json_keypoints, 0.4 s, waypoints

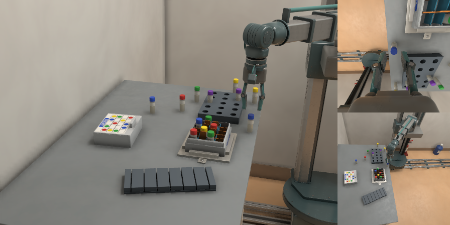R 599 -400 101, 1 0 -100, -2 -100 0, 36. Base. Camera 1861 -372 635, -88 -22 -41, -24 97 0
{"arm": {"points": [598.4, -400.0, 221.2, 599.6, -371.6, 101.2, 598.7, -427.8, 101.1]}, "base": [0.0, 0.0, 0.000]}

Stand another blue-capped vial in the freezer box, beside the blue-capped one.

{"arm": {"points": [596.6, -399.3, 193.4, 598.2, -370.8, 73.5, 596.4, -427.0, 73.3]}, "base": [0.0, -0.2, 0.000]}
